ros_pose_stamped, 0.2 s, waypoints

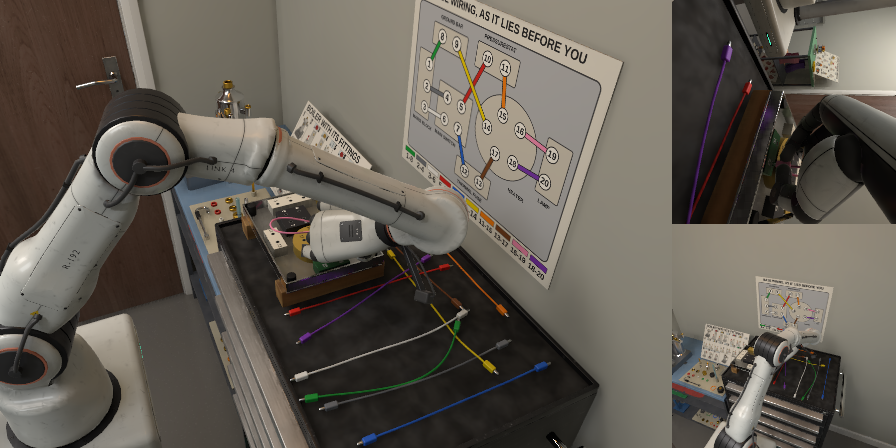R 573 69 81, 26 68 -68, -94 35 0, 0, tips 24 53 154, 26 79 157, 9 64 89, -14 61 79, -32 60 72. Base. Camera 238 -651 740, 34 72 -60, 91 -42 0
pose: {position: {x: 0.5734, y: 0.0686, z: 0.0805}, orientation: {x: -0.522, y: 0.754, z: 0.228, w: 0.327}}
gripper: {position: 0.0000}
thumb: {thumb_x: 0.0238, thumb_y: 0.0533, thumb_z: 0.1538}
index: {index_x: 0.0259, index_y: 0.0788, index_z: 0.1570}
middle: {middle_x: 0.0091, middle_y: 0.0637, middle_z: 0.0887}
ring: {ring_x: -0.0145, ring_y: 0.0615, ring_z: 0.0790}
little: {little_x: -0.0317, little_y: 0.0600, little_z: 0.0718}
base: {forward: 0.0000, left: 0.0000, turn_left: 0.000}

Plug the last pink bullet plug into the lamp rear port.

pose: {position: {x: 0.5749, y: 0.0686, z: 0.0779}, orientation: {x: -0.522, y: 0.754, z: 0.226, w: 0.327}}
thumb: {thumb_x: 0.0263, thumb_y: 0.0668, thumb_z: 0.1473}
index: {index_x: 0.0294, index_y: 0.0638, index_z: 0.1485}
middle: {middle_x: 0.0091, middle_y: 0.0637, middle_z: 0.0896}
ring: {ring_x: -0.0147, ring_y: 0.0618, ring_z: 0.0787}
little: {little_x: -0.0307, little_y: 0.0589, little_z: 0.0728}
base: {forward: 0.0000, left: -0.0001, turn_left: 0.000}
